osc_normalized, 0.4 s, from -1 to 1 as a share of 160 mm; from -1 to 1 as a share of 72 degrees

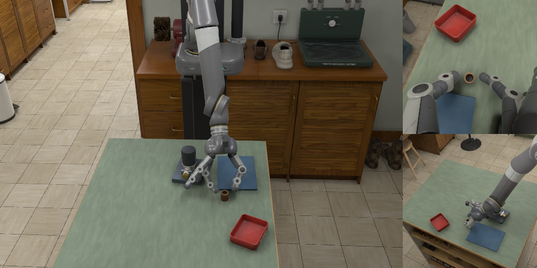R 735 117 53, 63 11 -77, 17 -99 0, 41, tips 0 -34 176, 30 125 157, 0 30 178, -30 125 157. Camera 1872 132 996, -84 -7 -54, -6 100 -2

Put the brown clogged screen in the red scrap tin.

[-0.003, -0.004, -0.110, 0.000, 0.000, 0.000, 0.66, 0.000, 0.033, 0.000, 0.000, 0.000, 0.000, 0.000, -0.042, 0.000, 0.000, 0.000, 0.000]
